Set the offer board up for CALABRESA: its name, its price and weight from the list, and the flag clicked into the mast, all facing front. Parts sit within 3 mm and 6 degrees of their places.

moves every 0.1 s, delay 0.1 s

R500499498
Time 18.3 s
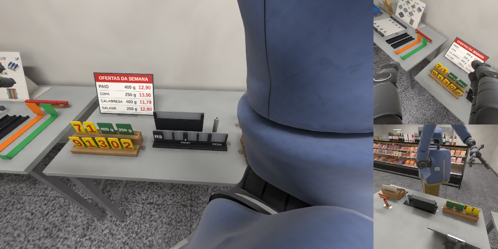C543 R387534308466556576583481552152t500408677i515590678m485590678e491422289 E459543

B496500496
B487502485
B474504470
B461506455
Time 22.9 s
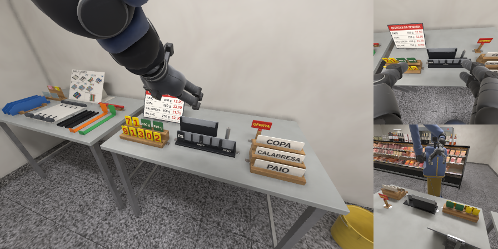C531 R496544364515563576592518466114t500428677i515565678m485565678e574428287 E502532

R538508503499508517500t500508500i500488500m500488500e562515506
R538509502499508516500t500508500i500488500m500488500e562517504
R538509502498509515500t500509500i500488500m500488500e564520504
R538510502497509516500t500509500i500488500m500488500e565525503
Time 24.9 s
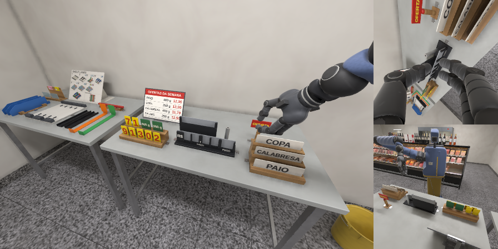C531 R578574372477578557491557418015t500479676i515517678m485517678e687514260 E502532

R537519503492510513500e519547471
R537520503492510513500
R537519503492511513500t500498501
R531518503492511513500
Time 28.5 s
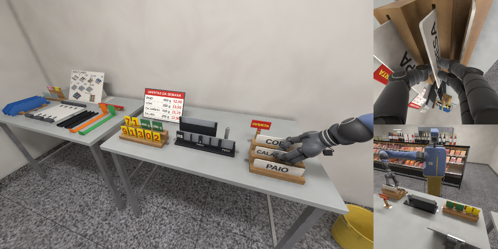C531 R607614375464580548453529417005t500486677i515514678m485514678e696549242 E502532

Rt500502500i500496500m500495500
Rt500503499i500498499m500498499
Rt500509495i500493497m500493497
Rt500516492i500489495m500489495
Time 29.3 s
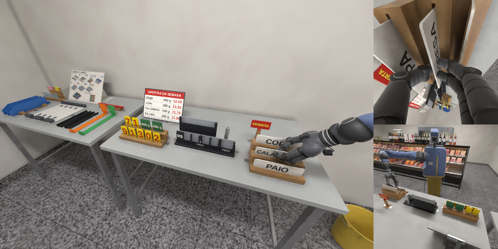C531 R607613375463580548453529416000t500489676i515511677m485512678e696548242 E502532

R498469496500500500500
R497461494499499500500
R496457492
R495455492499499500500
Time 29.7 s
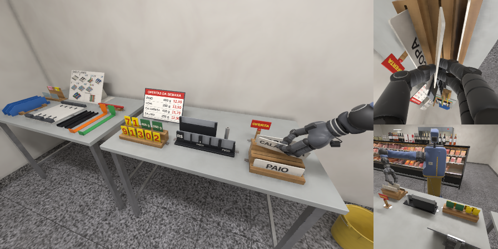C531 R607598373463580547454528416000t500491675i515512677m485512678e696546242 E502532

R488454495498498501500
R480454500497498501500t500513494
R468465510496497501500
R457477519496497501500
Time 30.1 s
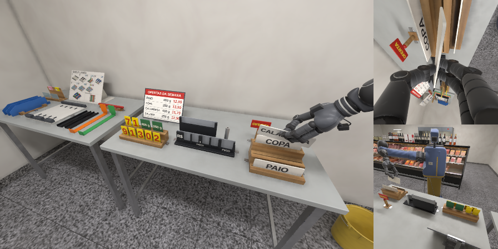C531 R599581373461581543456524414000t500491675i515512677m485512678e694536251 E502532

R452489525496497501500
R453495526497497501500e482467544
R453498526497497501500e481469542
R454497525498497501500
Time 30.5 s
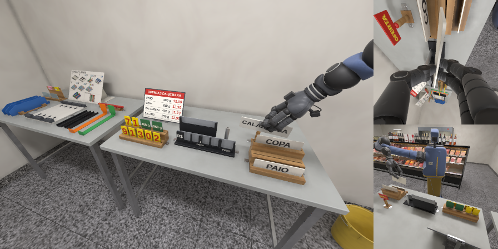C532 R579578384458583536459519411000t500491675i515512677m485512678e686519271 E502532

R454498526498497501500
R455498526498497502500
R455498525498498502500e474483541
R456498525498498501500e473483539
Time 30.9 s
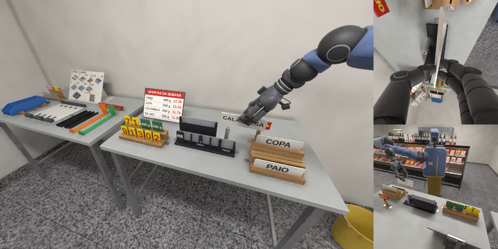C532 R560578395455584531463514408000t500491675i515512677m485512678e675510290 E502532

R456498524498498501500e471486540
R456498524497498501500t500513495i500487494e471490539
R457498524498498501500e471492537
R457498524498497502500e470495536
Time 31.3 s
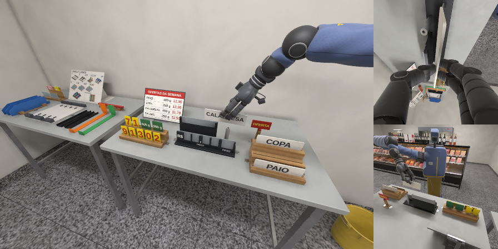C532 R542578406454585525466509406000t500491675i515512677m485512678e661503308 E502532

R458497523498497502500e469495534
R459499523498498501500e467496534
R459500524498498501500e467498533
R463502523498498501500e468501531
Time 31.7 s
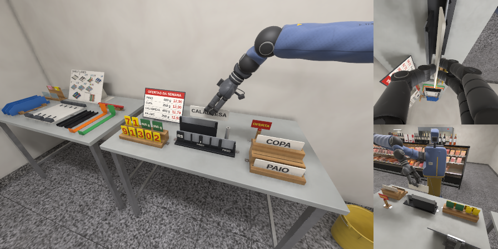C532 R524578416451585520470505405000t500491675i515512677m485512678e646500323 E502532

R476509520e478506523
R489513515e489509514
R498509507
R500502501t500512494m500485493
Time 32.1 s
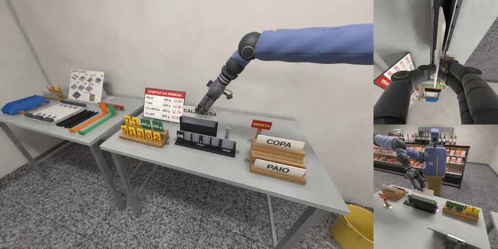C532 R518583423450585518471503404000t500491675i515512677m485512678e640501329 E502532

hold
hold
hold
hold
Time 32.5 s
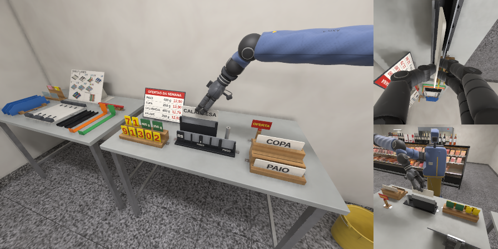C532 R518583423450585519470504405000t500491675i515512677m485512678e640502329 E502532

hold
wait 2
R498502500499500499500
R497505501499500498500
R496508502499501497500
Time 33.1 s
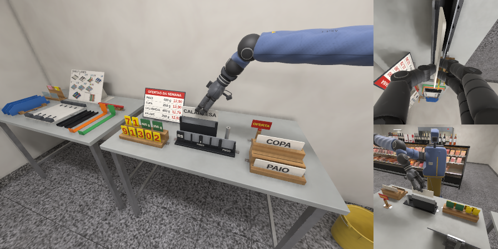C532 R517584423451586518471503404000t500491675i515512677m485512678e638501330 E502532

R497508502
R498506503500501498500
R499503503
R499501502501501498500
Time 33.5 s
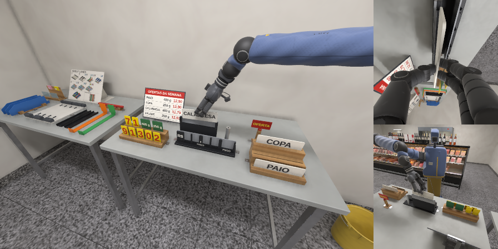C532 R517587425454587518469503405000t500491675i515512677m485512678e636502332 E502532

R498500502502501498500
R496499501502501499500
R496499501
R496500501501501500500t500511495i500486494
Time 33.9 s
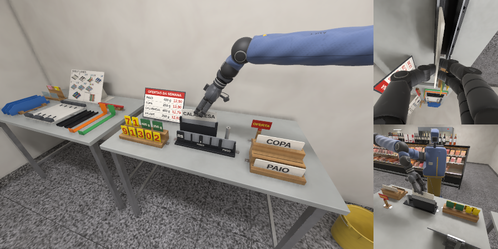C532 R516588426456587520468506405000t500491675i515512677m485512678e635501333 E502532

R496500500
R498503499502501501500
R500506499502501502500
R501511499504503502500
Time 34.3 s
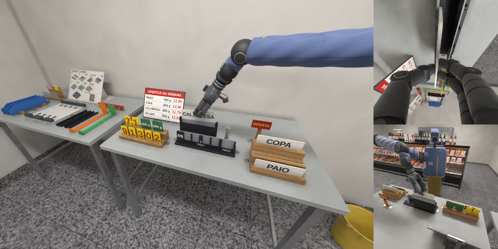C532 R516590426455586522467507406000t500491675i515511677m485512678e636503333 E502532

R501514499505505502500
R500514498505505500500e509509498
R500510498504505499500e504504499
R498504498503503499500
